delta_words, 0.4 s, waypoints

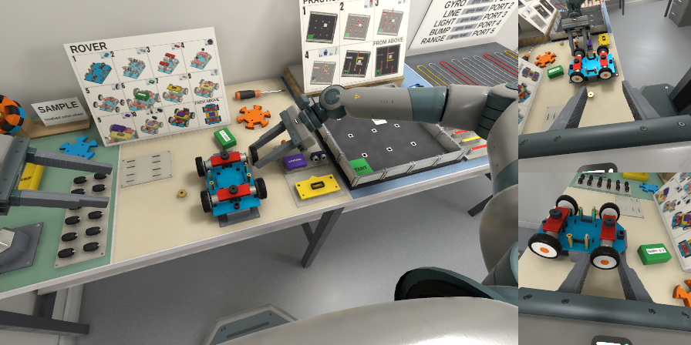R -7 542 466, -79 57 -21, -26 0 96, 55. L -304 392 263, 79 57 22, 27 0 -96, 70. Base. Camera 588, 0 80 60, 100 0 0

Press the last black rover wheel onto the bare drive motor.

R left 6 near 2 tipaway 0 close 10 L away 1 tipaway 0
